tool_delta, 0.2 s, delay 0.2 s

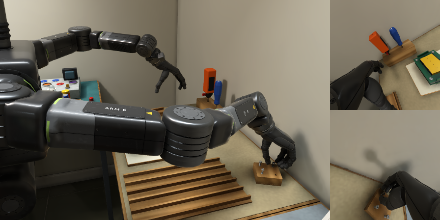R 343 479 653, 0 100 0, 100 0 1, 16, tips 15 31 124, 21 62 126, 4 63 125, -12 63 122, -28 65 110. L 27 386 1050, 0 100 -1, -90 0 -44, 96, tips 15 21 119, 21 -113 120, 3 -99 125, -13 -114 118, -28 -111 97. Base. Camera 529, 0 42 91, 100 0 0

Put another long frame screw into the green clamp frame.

R499501500500500500488t500505500i500492500m500493500r500493500l501491500 L500500500t500500500m500500500r500500500l499499499 B500500500
